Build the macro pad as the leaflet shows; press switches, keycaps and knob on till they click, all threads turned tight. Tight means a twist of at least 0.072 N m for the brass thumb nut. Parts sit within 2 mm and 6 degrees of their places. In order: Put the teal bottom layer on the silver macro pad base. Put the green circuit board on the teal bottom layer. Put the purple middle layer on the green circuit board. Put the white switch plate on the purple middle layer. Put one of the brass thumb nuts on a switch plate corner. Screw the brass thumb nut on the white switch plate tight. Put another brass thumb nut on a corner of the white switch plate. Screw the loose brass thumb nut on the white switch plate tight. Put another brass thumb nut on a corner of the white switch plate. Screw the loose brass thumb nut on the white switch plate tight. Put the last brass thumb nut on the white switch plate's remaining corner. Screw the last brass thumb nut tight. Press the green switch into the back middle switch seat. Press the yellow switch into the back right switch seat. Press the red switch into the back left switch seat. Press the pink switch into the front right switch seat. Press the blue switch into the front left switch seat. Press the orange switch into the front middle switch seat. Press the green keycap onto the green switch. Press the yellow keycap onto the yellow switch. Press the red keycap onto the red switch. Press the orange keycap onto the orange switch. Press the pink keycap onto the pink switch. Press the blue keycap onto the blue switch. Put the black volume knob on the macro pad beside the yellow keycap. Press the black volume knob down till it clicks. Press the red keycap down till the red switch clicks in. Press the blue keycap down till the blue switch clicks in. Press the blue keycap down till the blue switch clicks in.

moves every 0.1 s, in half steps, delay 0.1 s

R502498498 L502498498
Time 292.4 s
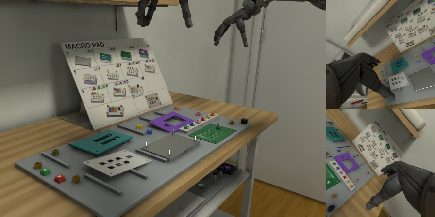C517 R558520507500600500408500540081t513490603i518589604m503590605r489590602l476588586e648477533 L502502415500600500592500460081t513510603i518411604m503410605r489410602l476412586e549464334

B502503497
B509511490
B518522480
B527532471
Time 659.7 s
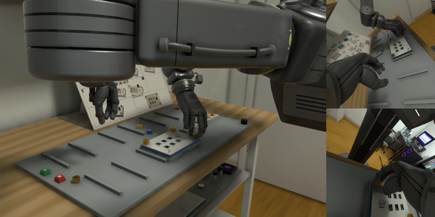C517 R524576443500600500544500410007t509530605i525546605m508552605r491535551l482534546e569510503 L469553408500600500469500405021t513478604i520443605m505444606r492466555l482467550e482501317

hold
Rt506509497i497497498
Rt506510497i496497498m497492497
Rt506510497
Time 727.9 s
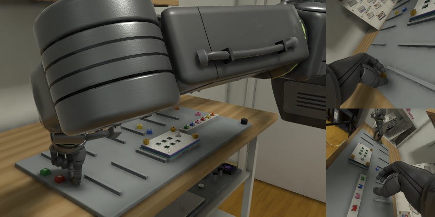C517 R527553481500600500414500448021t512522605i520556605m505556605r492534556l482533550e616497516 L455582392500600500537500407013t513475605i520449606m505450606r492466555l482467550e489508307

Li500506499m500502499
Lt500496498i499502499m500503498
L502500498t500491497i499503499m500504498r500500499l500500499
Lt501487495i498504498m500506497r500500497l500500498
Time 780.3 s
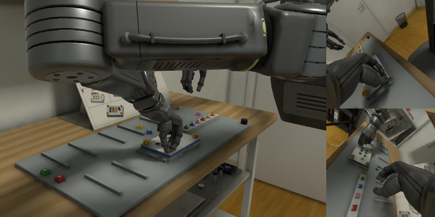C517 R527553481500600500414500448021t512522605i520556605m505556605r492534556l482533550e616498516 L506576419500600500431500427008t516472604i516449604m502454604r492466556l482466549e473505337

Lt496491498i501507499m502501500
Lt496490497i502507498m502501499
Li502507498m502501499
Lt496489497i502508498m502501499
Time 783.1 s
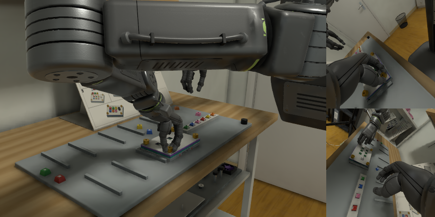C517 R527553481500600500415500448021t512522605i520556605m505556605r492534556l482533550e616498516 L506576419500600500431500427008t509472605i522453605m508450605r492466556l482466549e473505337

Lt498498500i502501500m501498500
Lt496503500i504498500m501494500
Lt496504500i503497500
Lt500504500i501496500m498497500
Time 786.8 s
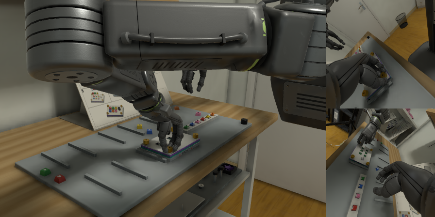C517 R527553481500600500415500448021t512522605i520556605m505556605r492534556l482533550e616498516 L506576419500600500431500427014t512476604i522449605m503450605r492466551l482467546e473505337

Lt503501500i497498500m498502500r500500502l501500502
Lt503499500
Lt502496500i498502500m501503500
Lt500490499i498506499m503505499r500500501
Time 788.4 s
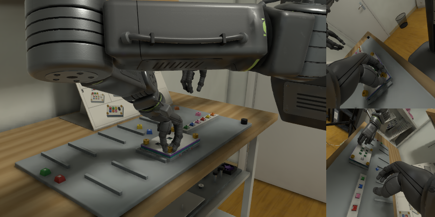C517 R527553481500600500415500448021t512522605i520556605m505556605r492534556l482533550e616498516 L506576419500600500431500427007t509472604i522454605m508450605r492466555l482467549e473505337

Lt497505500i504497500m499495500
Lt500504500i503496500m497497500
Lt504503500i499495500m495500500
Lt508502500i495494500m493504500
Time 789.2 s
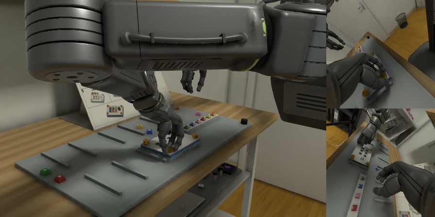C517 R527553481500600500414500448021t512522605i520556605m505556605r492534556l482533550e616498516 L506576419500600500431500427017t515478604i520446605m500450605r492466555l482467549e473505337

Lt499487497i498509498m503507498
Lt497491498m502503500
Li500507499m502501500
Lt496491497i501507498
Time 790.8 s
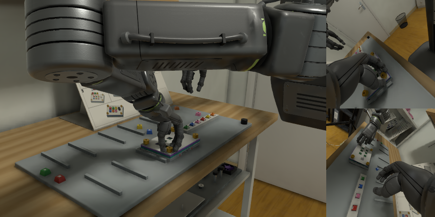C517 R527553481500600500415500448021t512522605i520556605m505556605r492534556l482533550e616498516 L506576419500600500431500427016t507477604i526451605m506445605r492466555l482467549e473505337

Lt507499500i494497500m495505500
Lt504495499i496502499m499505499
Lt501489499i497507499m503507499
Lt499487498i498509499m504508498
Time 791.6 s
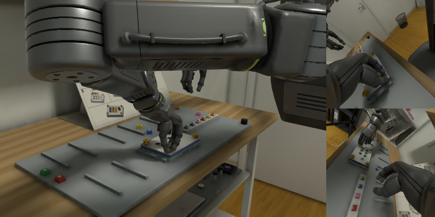C517 R527553481500600500414500448021t512522605i520556605m505556605r492534556l482533550e616498516 L506576419500600500431500427008t515473604i517451605m504454605r492466555l482467549e473505337

Lt497490497i501507498
Lt497489497i501508498m502502498
Lm502502498
Li500508498m502502498
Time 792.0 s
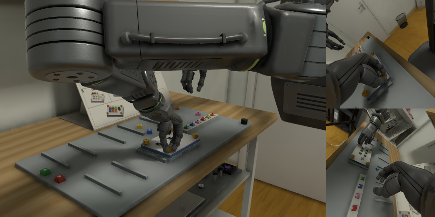C517 R527553481500600500414500448021t512522605i520556605m505556605r492534556l482533550e616498516 L506576419500600500431500427008t511472604i520452605m506452605r492466555l482467549e473505337

hold
Lt498501500i502500500m501498500
Lt497504500i504498500m499495500
Lt497505500i504497500
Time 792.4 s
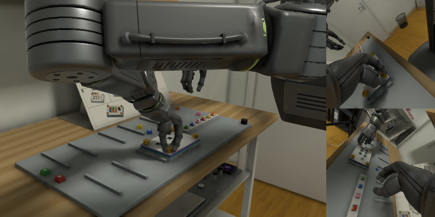C517 R527553481500600500415500448021t512522605i520556605m505556605r492534556l482533550e616498516 L506576419500600500431500427007t508472604i523455605m509450605r492466555l482467549e473505337

Lt500505500i502496500m497497500
Lt505504500i498495500m494501500
Lt509502500i495494500m493504500
Lt509501500i494495500m494505500
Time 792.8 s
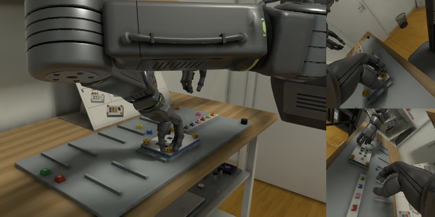C517 R527553481500600500414500448021t512522605i520556605m505556605r492534556l482533550e616498516 L506576419500600500431500427017t508477604i525450605m505446605r492466555l482467549e473505337

Lt505497500i495499500m498506500
Lt502491499i496505499m502506499
Lt499487498i497509499m504507498
Lt497489498i498509498
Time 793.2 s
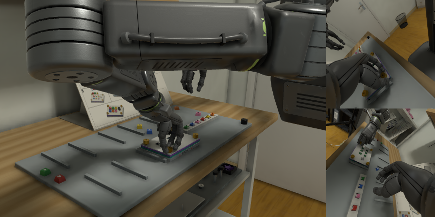C517 R527553481500600500414500448021t512522605i520556605m505556605r492534556l482533550e616498516 L506576419500600500431500427013t516475604i519448605m501452605r492466555l482467549e473505337

Lm502502499
Lt497491497i500507497
Lt497491497i501507498m502501499
Lt497490497i502507498
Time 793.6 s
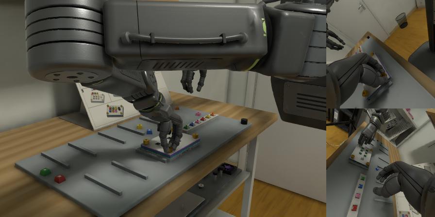C517 R527553481500600500414500448021t512522605i520556605m505556605r492534556l482533550e616498516 L506576419500600500431500427008t515473604i517450605m504454605r492466555l482467549e473505337

Lt497490497i501508498m502502499
Lt497489497i501508498m502502498
Li500508498m502502498
hold
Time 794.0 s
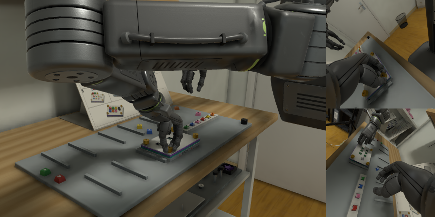C517 R527553481500600500415500448021t512522605i520556605m505556605r492534556l482533550e616498516 L506576419500600500431500427008t511472604i521453605m507451605r492466555l482467549e473505337

Lt498500500i501501500m501499500
Lt498503500i503498500m500497500
Lt497505500i504497500m499495500
Lt499504500i503497500m498496500
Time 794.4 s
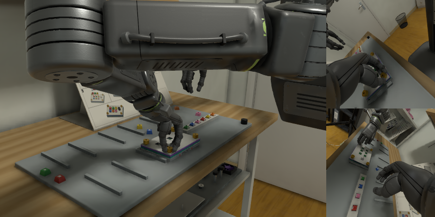C517 R527553481500600500415500448021t512522605i520556605m505556605r492534556l482533550e616498516 L506576419500600500431500427009t508473604i523454605m509449605r492466555l482467549e473505337

Lt503504500i500495500m495499500
Lt507503500i496494500m493503500
Lt509501500i494494500m493505500
Lt507499500i494497500m496506500
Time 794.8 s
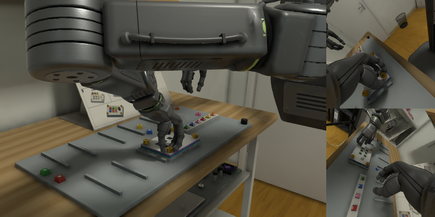C517 R527553481500600500414500448021t512522605i520556605m505556605r492534556l482533550e616498516 L506576419500600500431500427018t509478604i525449605m504446605r492466555l482467549e473505337

Lt503494499i496503499m500506499
Lt500488498i497508499m503507498
Lt499487497i498510498m504507498
Lt497490498m503503499
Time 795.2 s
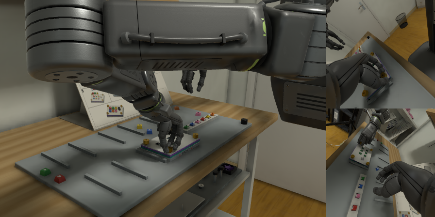C517 R527553481500600500414500448021t512522605i520556605m505556605r492534556l482533550e616498516 L506576419500600500431500427010t515474604i518449604m501454604r492466555l482467549e473505337

Lm502501500
Li500507498
Lt497490497i501507498m502501499
Lt497490497i501508498m502501499
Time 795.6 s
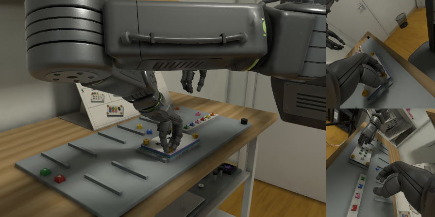C517 R527553481500600500414500448021t512522605i520556605m505556605r492534556l482533550e616498516 L506576419500600500431500427008t514473604i518451604m504454605r492466555l482467549e473505337

Lt497489497i501508498m503501498
Li500508498
Lt499489497m502502498
Li499507498
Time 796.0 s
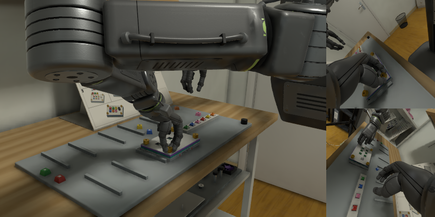C517 R527553481500600500414500448021t512522605i520556605m505556605r492534556l482533550e616498516 L506576419500600500431500427008t510472604i521453605m507451605r492466555l482467549e473505337

Lt498502500i503500500m501498500
Lt497505500i504498500m499495500
Lt498505500i504497500m498495500
Lt501505500i501495500m496498500
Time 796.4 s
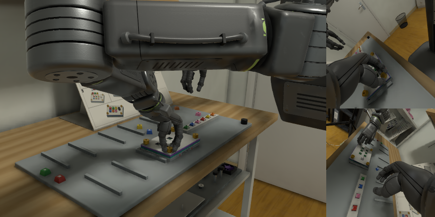C517 R527553481500600500415500448021t512522605i520556605m505556605r492534556l482533550e616498516 L506576419500600500431500427010t507473604i524454605m509448605r492466555l482467549e473505337

Lt506503500i497494500m494502500
Lt509502500i494494500m493505500
Lt508500500i494496500m495505500
Lt505496500i496500500m498505500
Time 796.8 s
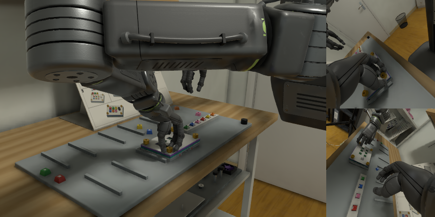C517 R527553481500600500415500448021t512522605i520556605m505556605r492534556l482533550e616498516 L506576419500600500431500427018t511478604i523448605m502448605r492466555l482467549e473505337

Lt501491499i497506499m502506499
Lt500487498i497509499m504507498
Lt497490498i498509498m503505499
Lm502502500
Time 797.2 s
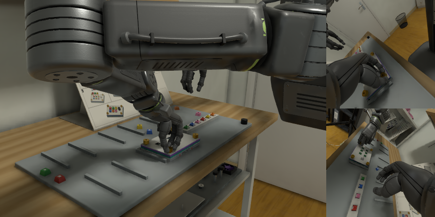C517 R527553481500600500414500448021t512522605i520556605m505556605r492534556l482533550e616498516 L506576419500600500431500427008t516473604i518450604m502454604r492466555l482467549e473505337

Lt496491498i501507498
Lt497491497i501507498m502501499
Lt497490497i501507498
Lt497489497i501508498m502501498
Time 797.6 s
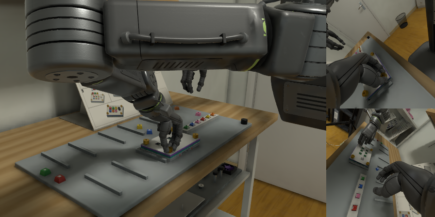C517 R527553481500600500414500448021t512522605i520556605m505556605r492534556l482533550e616498516 L506576419500600500431500427008t513473604i519451605m504453605r492466555l482467549e473505337

Lm502502498
Lt498489497i500508498m502502498
hold
Lt498501500i502501500m501498500
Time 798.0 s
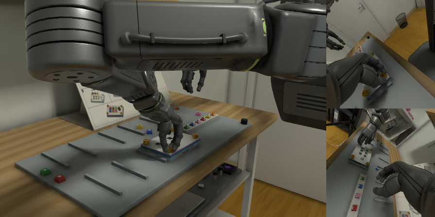C517 R527553481500600500415500448021t512522605i520556605m505556605r492534556l482533550e616498516 L506576419500600500431500427007t509472604i522454605m507451605r492466555l482467549e473505337

Lt497504500i504498500m500496500
Lt497505500i504497500m499495500
Lt500504500i502496500m497497500
Lt504504500i499495500m495500500
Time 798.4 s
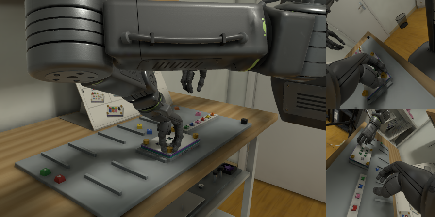C517 R527553481500600500415500448021t512522605i520556605m505556605r492534556l482533550e616498516 L506576419500600500431500427012t506475604i525453605m508447605r492466555l482467549e473505337

Lt508502500i495494500m493504500
Lt509501500i494495500m494505500
Lt506498500i495498500m497505500
Lt503493499i496504499m501506499
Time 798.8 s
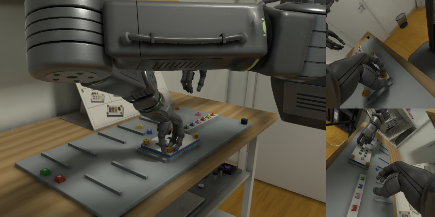C517 R527553481500600500414500448021t512522605i520556605m505556605r492534556l482533550e616498516 L506576419500600500431500427018t513478604i522447605m501449605r492466555l482467549e473505337

Lt500488498i497508499m503507498
Lt499487497i498509498m504507498
Lt497491498m503503500
Lt496491498i500507498m502501500
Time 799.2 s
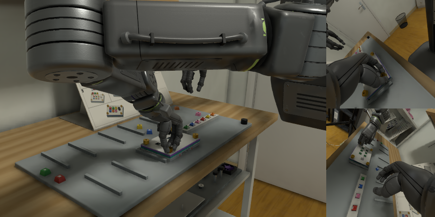C517 R527553481500600500414500448021t512522605i520556605m505556605r492534556l482533550e616498516 L506576419500600500431500427008t516472604i518450605m503455604r492466555l482467549e473505337

Lm501501499
Li501507498m501501498
Lt497490497i501508498m502501498
Lt497489497i501508498m502502498
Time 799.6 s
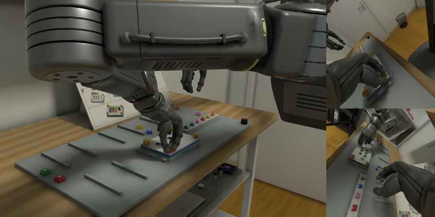C517 R527553481500600500415500448021t512522605i520556605m505556605r492534556l482533550e616498516 L506576419500600500431500427008t513473604i519451605m505453605r492466555l482467549e473505337

Li500508498m502502498
Lm502503498
Lt500489497i499507498
Lt498503500i503499500m500497500
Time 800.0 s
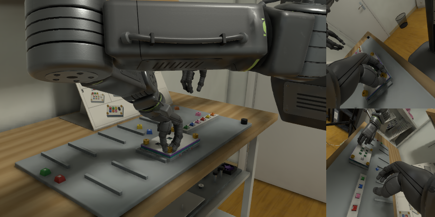C517 R527553481500600500414500448021t512522605i520556605m505556605r492534556l482533550e616498516 L506576419500600500431500427007t509472604i522454605m507450605r492466555l482467549e473505337

Lt497505500i504497500m499495500
Lt499505500i504496500m498495500
Lt502505500i501495500m496498500
Lt507503500i497494500m493502500
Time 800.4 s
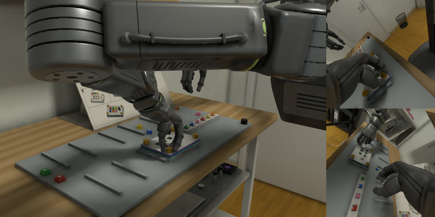C517 R527553481500600500415500448021t512522605i520556605m505556605r492534556l482533550e616498516 L506576419500600500431500427014t506475604i526452605m508446605r492466555l482467549e473505337

Lt509502500i494494500m493505500
Lt507499500i494497500m495506500
Lt504495500i495502500m499506500
Lt501489498i496507499m503507499
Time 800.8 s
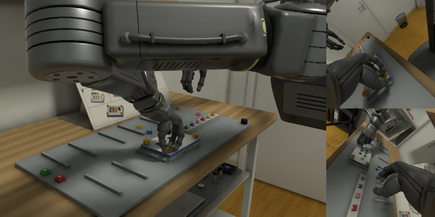C517 R527553481500600500414500448021t512522605i520556605m505556605r492534556l482533550e616498516 L506576419500600500431500427018t514478604i521446605m500449605r492466555l482467549e473505337

Lt499487497i497509498m504507498
Lt497490498i499508498m503504499
Lm502501499
Lt496491497i501507498
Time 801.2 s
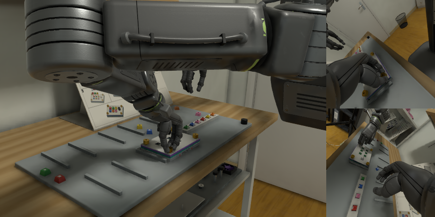C517 R527553481500600500414500448021t512522605i520556605m505556605r492534556l482533550e616498516 L506576419500600500431500427008t515472604i517450604m503455605r492466555l482467549e473505337

Li501507498m502501499
Lt497490497i501507498m502501499
Li501508498
Lt498489497m502502498
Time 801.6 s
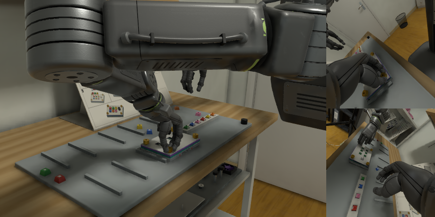C517 R527553481500600500414500448021t512522605i520556605m505556605r492534556l482533550e616498516 L506576419500600500431500427008t512472604i520452605m505452605r492466555l482467549e473505337

Li499508498m502502498
hold
Lt498501500i502500500m501498500
Lt497504500i504498500m499495500
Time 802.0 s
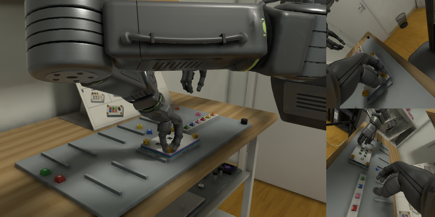C517 R527553481500600500415500448021t512522605i520556605m505556605r492534556l482533550e616498516 L506576419500600500431500427007t509472604i522454605m508450605r492466555l482467549e473505337

Lt497505500i504497500
Lt500504500i502496500m497497500
Lt505504500i498495500m494501500
Lt509502500i495494500m493504500
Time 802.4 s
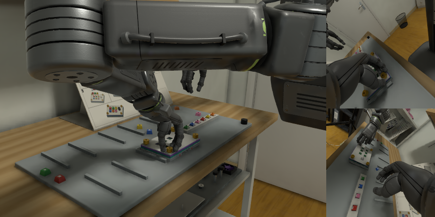C517 R527553481500600500414500448021t512522605i520556605m505556605r492534556l482533550e616498516 L506576419500600500431500427015t506476604i526451605m507446605r492466555l482467549e473505337

Lt509501500i494495500m494505500
Lt505497500i495499500m498506500
Lt501492499i496505499m502506499
Lt499487498i497509499m504507499
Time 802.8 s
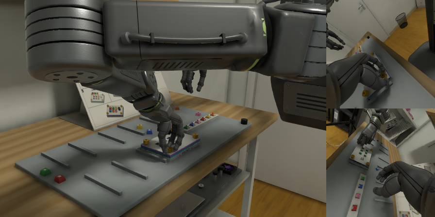C517 R527553481500600500414500448021t512522605i520556605m505556605r492534556l482533550e616498516 L506576419500600500431500427017t516478604i520446605m500450605r492466555l482467549e473505337

Lt497489498i498509498
Lt497491498m502502499
Li500507498
Lt497491497i501507498m502501499
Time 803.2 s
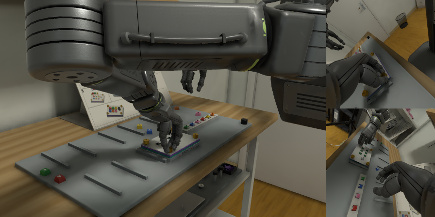C517 R527553481500600500414500448021t512522605i520556605m505556605r492534556l482533550e616498516 L506576419500600500431500427008t515473604i517450605m503454605r492466555l482467549e473505337

Lt497490497i502508498
Lt497490497m502501499
Lt497489497i501508498m502502498
Li500508498m502502498
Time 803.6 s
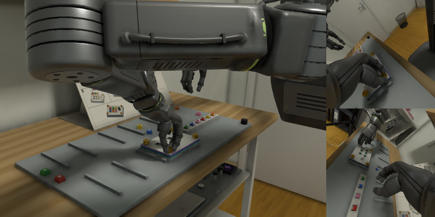C517 R527553481500600500414500448021t512522605i520556605m505556605r492534556l482533550e616498516 L506576419500600500431500427008t512473604i520452605m506452605r492466555l482467549e473505337

Lt499489497
Lt498500500i501501500m502499500
Lt497503500i503499500m500496500
Lt497505500i504497500m499495500
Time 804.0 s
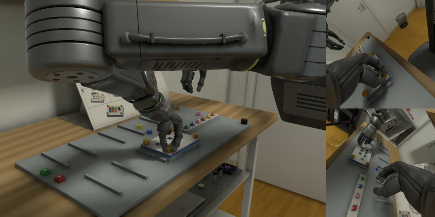C517 R527553481500600500415500448021t512522605i520556605m505556605r492534556l482533550e616498516 L506576419500600500431500427007t508472604i523454605m508450605r492466555l482467549e473505337

Lt499504500i503497500m497496500
Lt503504500i500495500m495499500
Lt507503500i496494500m493503500
Lt509501500i494494500m494505500
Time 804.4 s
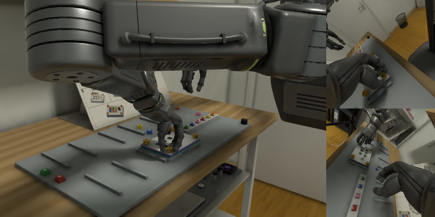C517 R527553481500600500415500448021t512522605i520556605m505556605r492534556l482533550e616498516 L506576419500600500431500427016t507477604i526451605m506445605r492466555l482467549e473505337

Lt507499500i494497500m496506500
Lt503494499i496503499m500506499
Lt500488498i497508499m503507498
Lt499487497i498509498m504507498
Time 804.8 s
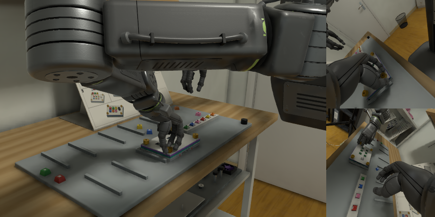C517 R527553481500600500414500448021t512522605i520556605m505556605r492534556l482533550e616498516 L506576419500600500431500427015t516477604i519446605m500452605r492466555l482467549e473505337

Lt497490498i499508498m503503499
hold
Lt497491498i500507498m502501499
Lt497490497i501507498m502501499
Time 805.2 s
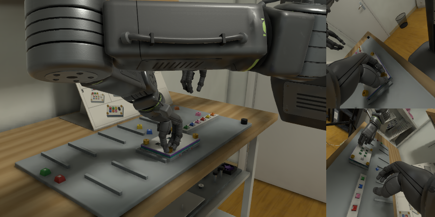C517 R527553481500600500414500448021t512522605i520556605m505556605r492534556l482533550e616498516 L506576419500600500431500427008t514473604i518450604m504454605r492466555l482467549e473505337

Li501508498m502501499
Lt497489497m502501499
Li500508498m502502498
Lt498489497i499508498
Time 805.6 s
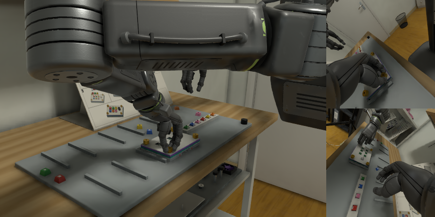C517 R527553481500600500414500448021t512522605i520556605m505556605r492534556l482533550e616498516 L506576419500600500431500427008t512473604i521452605m506452605r492466555l482467549e473505337

Li499508498m501503498
Lt496501500i502500500m501497500
Lt495504500i504498500m500494500
Lt496504500i504497500m499494500
